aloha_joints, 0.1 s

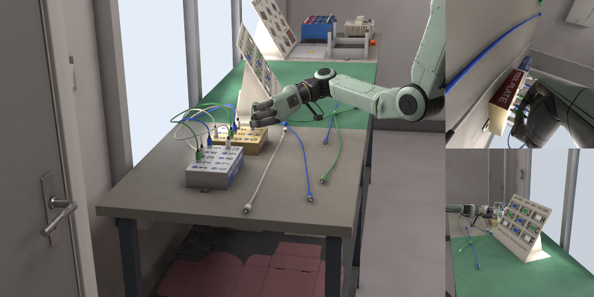R joints 39 10 84 73 -77 -158, 642 -172 66, 94 -4 -35, 5 100 2, 0, tips 23 43 128, 24 69 131, 8 55 75, -13 52 67. Torso joints 733. Base. Camera 274 1637 673, 23 -91 -35, -97 -23 -4
[0.688, 0.177, 1.467, 1.276, -1.351, -2.762, 0.00, 0.023, 0.043, 0.128, 0.024, 0.069, 0.131, 0.008, 0.055, 0.075, -0.013, 0.052, 0.067, 0.733, 0.000, 0.000, 0.000]

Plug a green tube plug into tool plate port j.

[0.690, 0.181, 1.430, 1.281, -1.344, -2.792, 0.00, 0.025, 0.054, 0.123, 0.026, 0.058, 0.125, 0.008, 0.055, 0.075, -0.013, 0.052, 0.066, 0.733, 0.000, 0.000, 0.000]
